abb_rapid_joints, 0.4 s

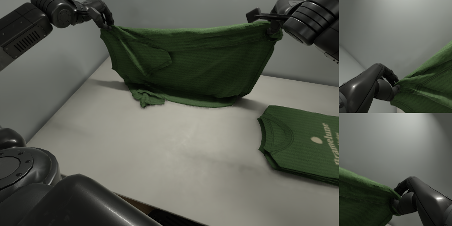R joints 94 16 -78 79 29 -59 62, 692 12 322, 55 10 -83, 81 16 56, 1, tips 16 43 122, 21 59 125, 4 59 125, -13 54 122, -27 55 109. L joints 67 87 -52 94 64 -39 27, 543 563 286, 47 10 -88, -86 -17 -48, 0, tips 17 -43 122, 21 -59 125, 4 -57 125, -13 -53 122, -28 -55 109. Torso joints 274. Base. Head 29 49. Camera 88 40 557, 54 31 -78, 48 -88 -3
T_ROB_R: MoveAbsJ [94.2,16.2,-78.1,78.7,29.1,-59.1,62.4], vmax, fine, tool0;
T_ROB_R: g_MoveTo 1.3;
T_ROB_R: Set_thumb [15.9,42.6,121.8];
T_ROB_R: Set_index [21.3,58.8,125.4];
T_ROB_R: Set_middle [4.2,58.9,125.1];
T_ROB_R: Set_ring [-12.6,54.1,121.7];
T_ROB_R: Set_little [-27.3,54.7,109.3];
T_ROB_L: MoveAbsJ [66.8,87.3,-52.3,93.7,64.1,-39.3,27.2], vmax, fine, tool0;
T_ROB_L: g_MoveTo 0.0;
T_ROB_L: Set_thumb [16.9,-43.1,122.0];
T_ROB_L: Set_index [20.9,-59.2,125.5];
T_ROB_L: Set_middle [4.3,-57.1,124.6];
T_ROB_L: Set_ring [-13.0,-53.3,121.7];
T_ROB_L: Set_little [-27.7,-54.5,109.4];
Set_torso [273.8];
Set_base [0.0,0.0,0.0];
Set_head [28.5,48.8];

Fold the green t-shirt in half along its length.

T_ROB_R: MoveAbsJ [94.2,16.2,-78.0,78.8,29.1,-59.3,62.5], vmax, fine, tool0;
T_ROB_R: g_MoveTo 0.0;
T_ROB_R: Set_thumb [17.7,59.7,113.9];
T_ROB_R: Set_index [20.3,45.5,119.8];
T_ROB_R: Set_middle [4.5,51.9,122.1];
T_ROB_R: Set_ring [-12.5,53.0,121.3];
T_ROB_L: MoveAbsJ [66.7,87.6,-52.3,93.9,64.2,-39.3,27.3], vmax, fine, tool0;
T_ROB_L: Set_thumb [17.8,-60.6,114.0];
T_ROB_L: Set_index [20.2,-45.1,119.9];
T_ROB_L: Set_middle [4.6,-51.5,122.1];
T_ROB_L: Set_ring [-13.0,-52.9,121.5];
